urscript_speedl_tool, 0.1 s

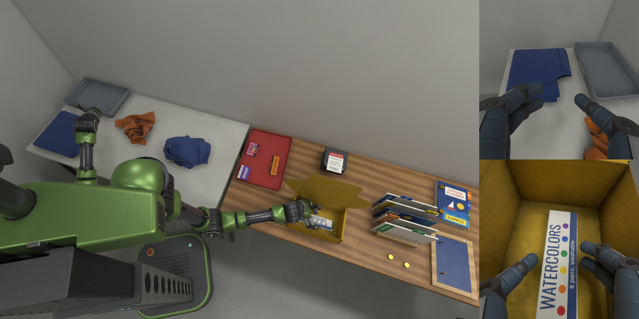R 356 1194 333, 61 76 -22, -19 -14 -97, 55, tips 0 -37 146, 12 36 147, -12 36 147. L -803 991 809, -71 58 41, 50 0 87, 40, tips 0 29 145, 12 -28 147, -12 -28 147. Base. Camera 1228, -1 87 49, 100 1 0

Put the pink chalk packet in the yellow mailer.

speedl(in_tool([0.064, 0.014, -0.076, 0.00, 0.00, 0.00]), a=5) # right
rq_move(133) # right
set_thumb([0.000, -0.037, 0.000]) # right
set_index([0.000, 0.037, 0.001]) # right
set_middle([0.000, 0.036, 0.000]) # right
speedl(in_tool([0.000, 0.000, 0.000, 0.00, 0.00, 0.00]), a=5) # left
rq_move(174) # left
set_thumb([0.000, 0.000, 0.000]) # left
set_index([0.000, 0.000, 0.000]) # left
set_middle([0.000, 0.000, 0.000]) # left
set_base([0.000, 0.000, 0.00])
